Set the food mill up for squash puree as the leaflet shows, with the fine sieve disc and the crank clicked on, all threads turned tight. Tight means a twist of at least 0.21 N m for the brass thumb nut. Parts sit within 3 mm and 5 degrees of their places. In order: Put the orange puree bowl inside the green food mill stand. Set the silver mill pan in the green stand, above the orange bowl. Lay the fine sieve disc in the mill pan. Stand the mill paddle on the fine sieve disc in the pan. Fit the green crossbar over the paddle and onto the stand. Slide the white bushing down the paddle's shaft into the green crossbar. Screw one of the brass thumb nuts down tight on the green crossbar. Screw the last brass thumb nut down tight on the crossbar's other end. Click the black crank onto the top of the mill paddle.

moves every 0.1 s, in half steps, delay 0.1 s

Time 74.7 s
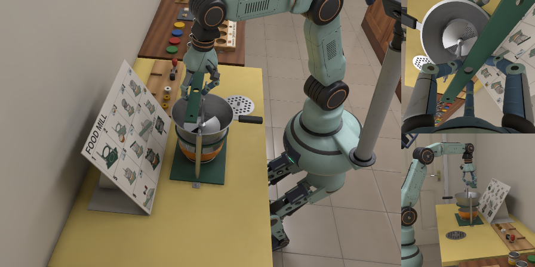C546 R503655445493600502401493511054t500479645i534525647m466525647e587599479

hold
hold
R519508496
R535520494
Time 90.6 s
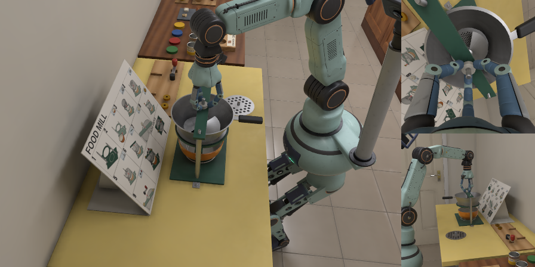C546 R508666445500600501539501408021t500482646i517510646m484510646e588598480

hold
R500500500
hold
hold
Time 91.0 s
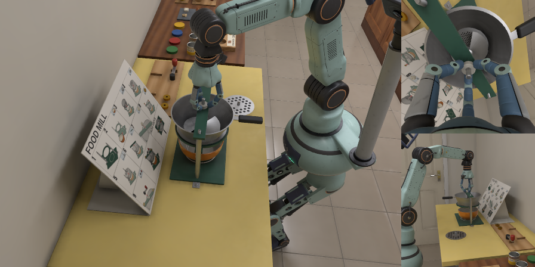C546 R508666445500600501539501408021t500482646i517510646m484510646e588598480

hold
Rt500507497i491496497m511494495
Rt500501499i498499499m502499499
Rt500498500i501501500m499501500
Rt500496500i503502500m497502500
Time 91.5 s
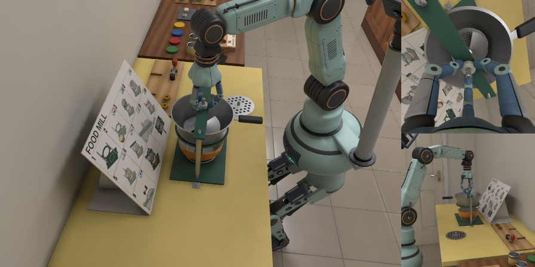C546 R508666445500600501539501408024t500481647i518510646m483510646e588598480

Rt500494500i504503500m495503500
Rt500494500i505503500m495503500
Rt500497500i502501500m495502500
Rm496501500
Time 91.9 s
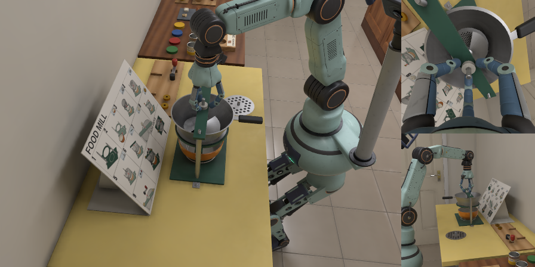C546 R508666445500600501539501408035t500475647i523513646m479513646e588598480

Rm497501501
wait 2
R500480500t500495500i504502501m494503501
R500458504500502500500i504502500m493503500
R490442519500514500500i503502500m497501500
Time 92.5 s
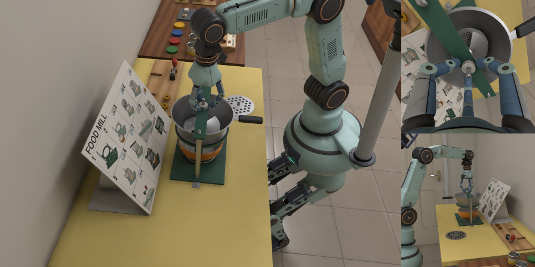C546 R508663445500600501539501408041t500472647i524514647m474515647e588598480

R476438540500528500500t500499500m501500500
R459470566500538500500
R445510584500544500500
R440538590500544500500
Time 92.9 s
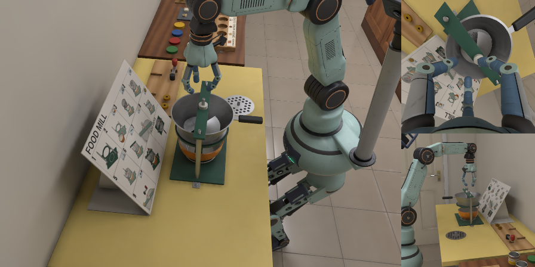C546 R501654456500600500517500401044t500470647i526515646m473515647e583600481

R445554584500542500500
R449566579500540500500
R452574575502540500500
R452582571502542502500
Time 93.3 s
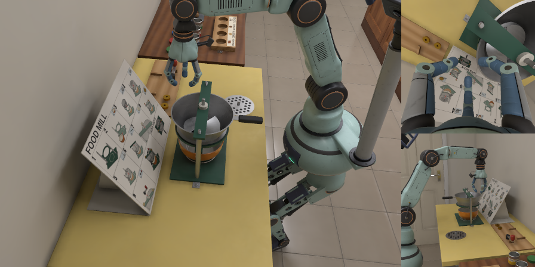C546 R490667474501600500485500401044t500470647i526515646m474515647e574604485

R457586564500542502500
R459590560500542502500
R459592560502544500500
R462588556502544500500
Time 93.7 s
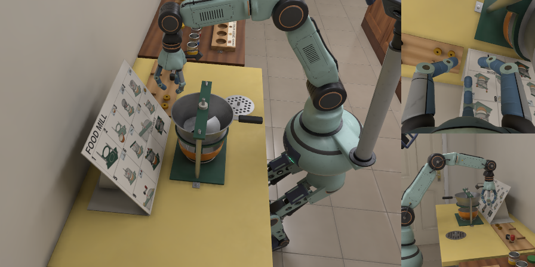C546 R480686489501600499454500411044t500470647i526515646m474515647e564611488

R464584554500542502500
R471568545500530502500
R478546534502516500500
R488524517502506500500
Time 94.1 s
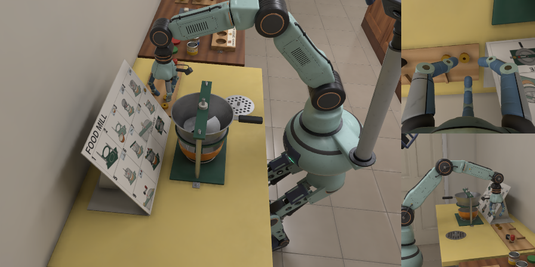C546 R473703500501600499432500426044t500470647i526515646m474515647e556618492

R498508504
hold
hold
hold
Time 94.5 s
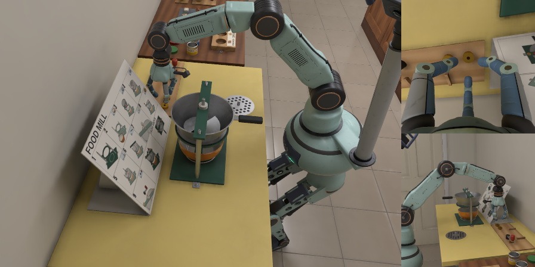C546 R472704501501600500431501427044t500470647i526515646m474515647e556619492

hold
hold
hold
R498500500
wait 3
R502524498
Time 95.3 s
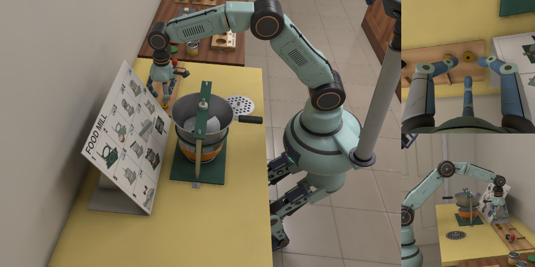C546 R472704501501600500431501427044t500470647i526515646m474515647e555619492

R504548498500500502500
R504556498
R502548498
R502528500
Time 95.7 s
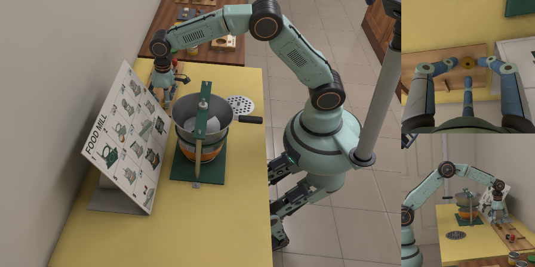C546 R473714500500600500431500427044t500470647i526515646m474515647e554620492

R500510500
R500500500
hold
Rt500505500i496498500m505497500
hold
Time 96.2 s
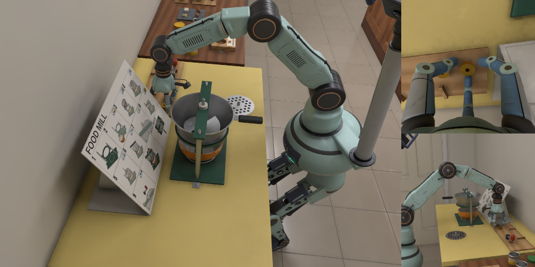C546 R473716500500600500431500427044t500470647i526515646m474515647e553621492

Rt500505500i496498500m505497500
Rt500505500i496498500m505497500
Rt500505500i496498500m505497500
Rt500505500i496497500m505497500
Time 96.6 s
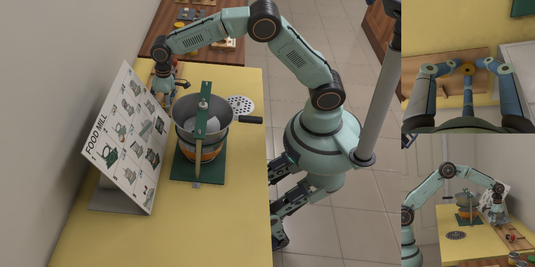C546 R473716500500600500431500427031t500477647i521512646m480512647e553621492

Rt500500499i496497500m501499499
Rt500499500i496497500
Rt500506498i495497498m507496497
Rt500511496i491495495m513493494
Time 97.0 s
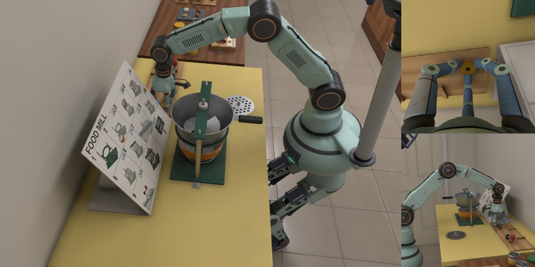C546 R473716500500600500431500427027t500478647i517510647m481510647e553621492

R500498500m512493495
R500488500t500510496i490494494m512492494
R500478500
R500474500
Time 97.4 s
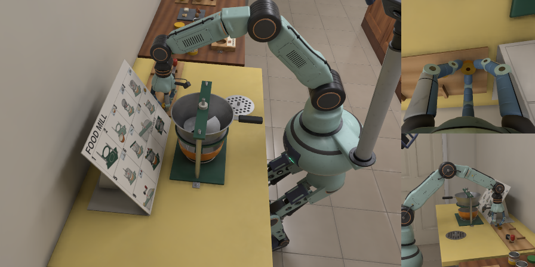C546 R473715500500600500431500427024t500480646i517510646m483510646e554620492

R500474500
R500482500
Rt500510496i489494495m512492494
Rt500511495i487493494m514491493
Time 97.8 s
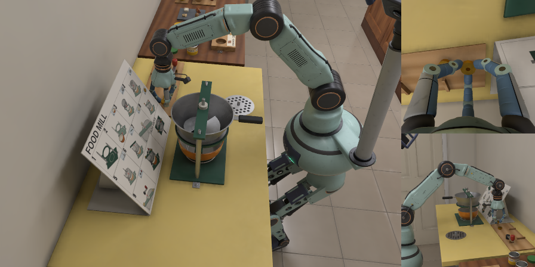C546 R473710500500600500431500427024t500480646i517510646m483510646e555619492

Rt500513495i486492493m515490492
R502496500t500513494i485491492m516490491
R511480493500490500500
R520458486500476500500
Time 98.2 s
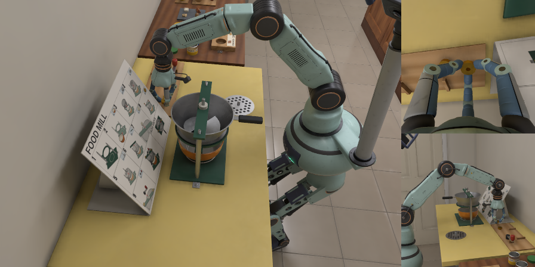C546 R474708500500600500434500425023t500480646i517510646m483510646e556618492

R528436481500456500500
R532420479500436500500
R535410478500424500500
R535406478500422498500
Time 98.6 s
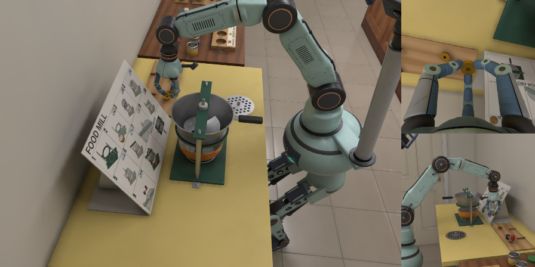C546 R480692495499600500472500404023t500481646i517510646m483510646e566610490

R537398476500420498500
R539398476500422498500
R541402472500422500500
R546406467500422500500
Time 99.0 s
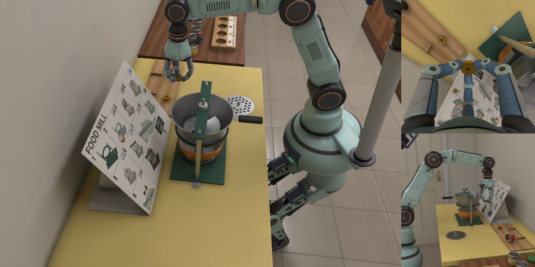C546 R489670490499600500532500405023t500481646i517510646m483510646e577603488

R552418463500422498500
R556428462500420498500
R559450458500422498500
R559468456500422500500
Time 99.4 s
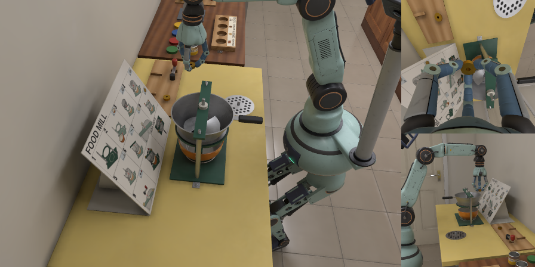C546 R501654481500600500579500439023t500481646i517510646m483510646e588598486

R557492458498424500500
R548512465498428498500
R531528477500450498500
R513536489500476500500
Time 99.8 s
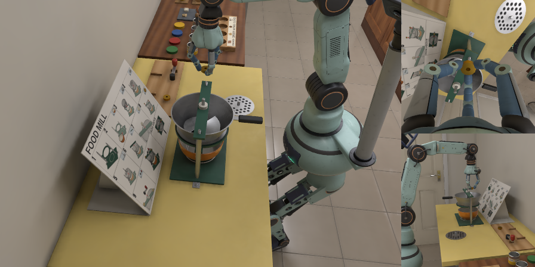C546 R511656473500600500599500485023t500481646i517510646m483510646e597595486

R504526496500492500500t500511496i488492494m513491494
R500508500500498500500t500510496i489493495m511492495
Rt500509496i490494495m510492495
hold
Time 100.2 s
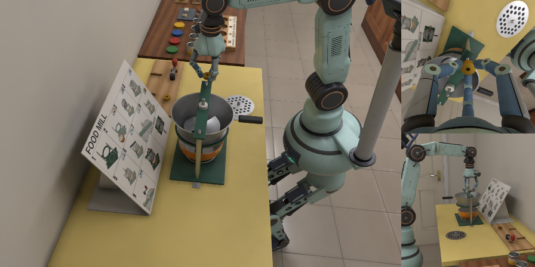C546 R512659473500600500599500489023t500480646i517510646m483509647e598594486

R500500500
R498504500
R498508498
R496510498
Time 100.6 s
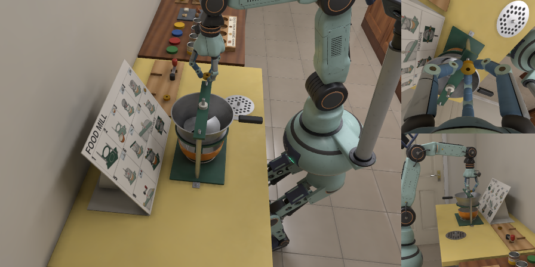C546 R511660473500600500599500489023t500480646i517510646m483509647e598594486

R496510498
R498510498
R500510500
R500510500
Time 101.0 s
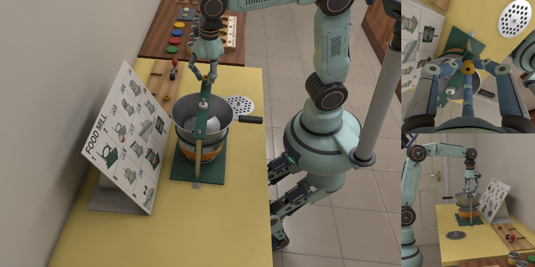C546 R511662472500600500599500489023t500480646i517510646m483509647e597595486

R500510500
R500500500t500511495i489492495m513492494
Rt500512495i489492495m514492493
hold
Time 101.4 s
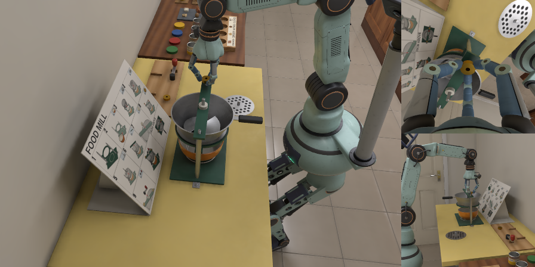C546 R511663472500600500599500489023t500480646i517510646m483509647e597595486

hold
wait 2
Rt500510496i491494496m511493495
R500500500
R502498502
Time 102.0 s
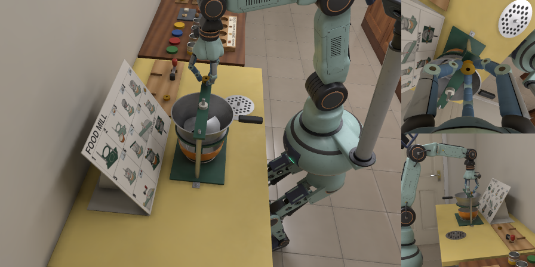C546 R511662472500600500599500488023t500480646i517510646m483509647e597595486

hold
R502500502
R502504500
R500508500
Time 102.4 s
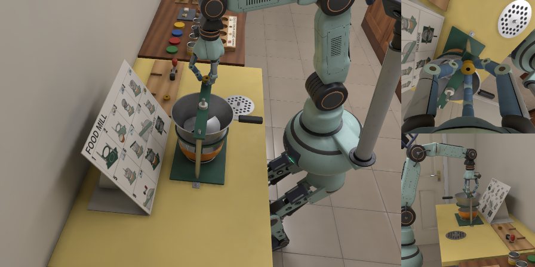C546 R511663473500600500599500488024t500480646i517510646m483510647e597595486

R500510500
R500510500
R500508500
hold
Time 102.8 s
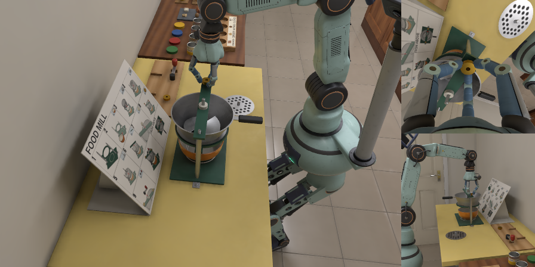C546 R511665473500600499599500488023t500480646i518510646m484509647e597595486

R500500500t500512495i488492494m512491494
Rt500513494i486492493m513491493
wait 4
R500500500500528500500t500511495i488492494m512492494
R500500500500558500500t500510496i490493495m510493495
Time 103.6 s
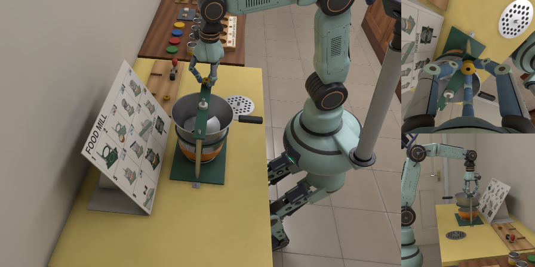C546 R511664473500600499598500480023t500480646i518510646m484509647e597595486

R500500500500586500500
R500500500500606500500i489494495
R500500502500618500500i488494494m511492494
R500500502498618500500t500512494i487493493m512491493
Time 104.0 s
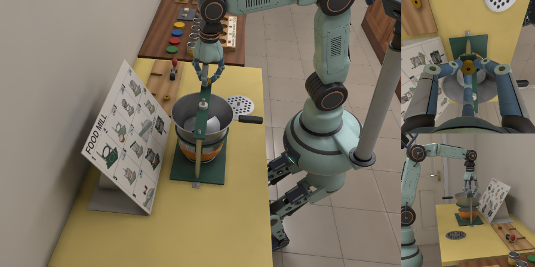C546 R511664473500600500559500419023t500480646i518510646m483509647e597595486

R500500502498618498500t500513494i485492492m514491492
R500500502500618498500t500514494i485491492m515490492
R500500502500618500500
R500500502500618500500
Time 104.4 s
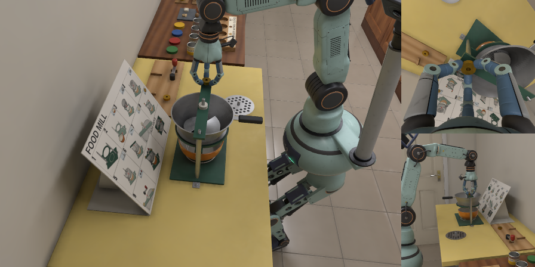C546 R511665473500600499474499403023t500481646i518510646m484509647e597595486

R502500502500620500500
R502500502500618500500
R502500502498618500500
R502500502498616500500
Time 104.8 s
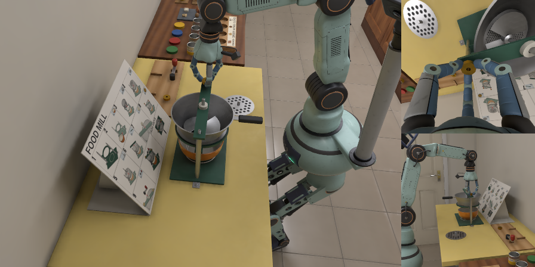C546 R511665474500600499409500460023t500481646i518510646m484509646e597595486

R502500502500618498500
R502500500500618498500
R502500500500620500500
R502500500500616500500i483491491m514491492
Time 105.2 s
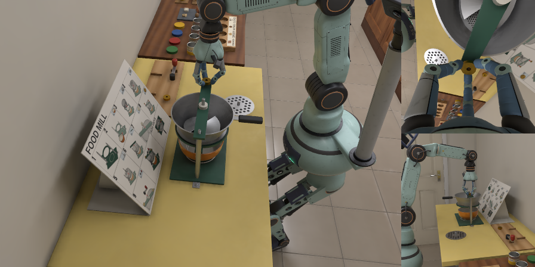C546 R511665474500600500411500546022t500481646i518510646m484509646e597595486

R502500500500616500500
R502500500500620500500
R502500500500620500500
R502500498500618500500
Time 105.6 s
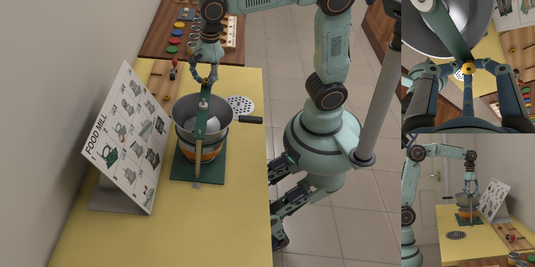C546 R512665473500600500479501598022t500481646i518510646m484509646e597595486

R500500498500618500500
R500500500500616500500
R500500500500618500500
R500500500500616500500
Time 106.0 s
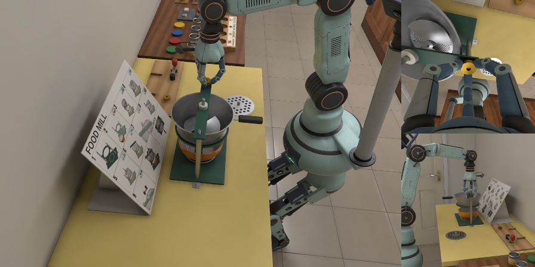C546 R511665473500600499563500578022t500481646i518509646m484509646e597595486

R500500500500598500500i483492491m514492493
R500500500500574500500
R500500500500538500500
R502500500500512500500
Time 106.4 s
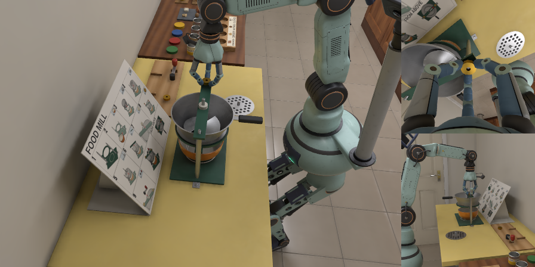C546 R511665473500600499594500533023t500481646i518510646m484509646e597595486

Rt500511495i485493493m512494494
Rt500510495i487494494m510495495
R502500500500498500500t500508496i490495495m509496496
R502500500500486500500t500503499i496498499m503498499
R502500500500470500500t500499500i501501500m499500500
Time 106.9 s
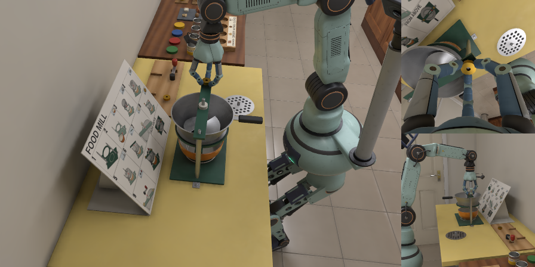C546 R511665473500600499594500534023t500480646i518510646m484509647e597595486

R500500500500450500500t500497500i503501500m498502500
R500502500500428500500t500496500i504502500m497503500
R500500500500406500500
R500500500500392500500
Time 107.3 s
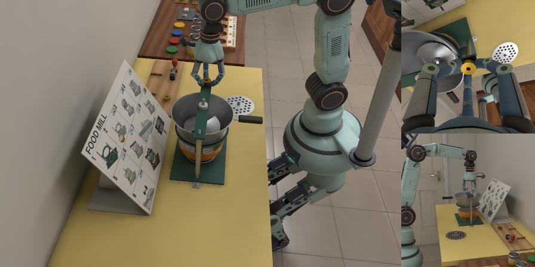C546 R511665473500600499570500571031t500476647i521512646m481510647e597595486

R500500500500386500500i499500500m497502500
R500500500500384500500i499500500
R500500500500382502500
R500500500500384502500
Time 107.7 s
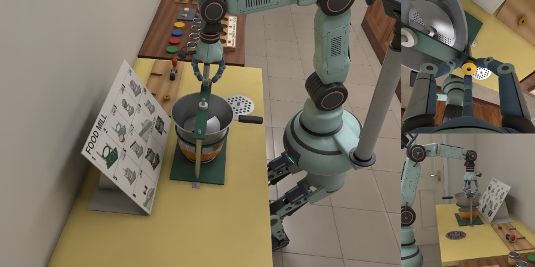C546 R511665473500600499491501600034t500475647i522512646m478512647e597595486

R500500500500384500500t500499500
R500500500500384500500i501500500
R500500500500384500500
R500500500500382500500
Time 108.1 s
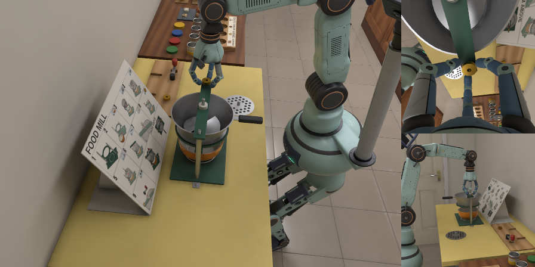C546 R511665473500600499417501556035t500474647i522512646m477512647e597595486

R500500500500384500500
R500500500500384500500
R500500500500386500500
R500500500500384502500
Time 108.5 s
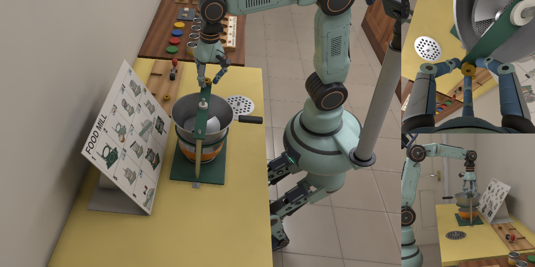C546 R511665473500600499404500473035t500474647i522512646m477512647e597595486

R500500500500382502500
R500500500502384500500
R500500500502384500500
R500500500500382500500
